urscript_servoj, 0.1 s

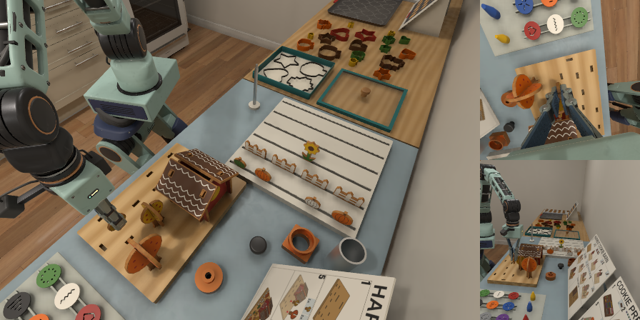R joints 71 27 3 93 -1 59 42, 215 -479 136, 1 0 -100, -94 35 -1, 7. Torso joints 334. Base. Camera 512 -628 609, -12 60 -79, 98 21 0
servoj([1.2466, 0.4727, 0.0521, 1.6316, -0.0154, 1.0372, 0.7377])
rq_move(243)
set_torso([0.334])
set_base([0.000, 0.000, 0.0000])

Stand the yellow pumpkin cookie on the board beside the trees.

servoj([1.2437, 0.5055, 0.0370, 1.6637, -0.0171, 0.9648, 0.7499])
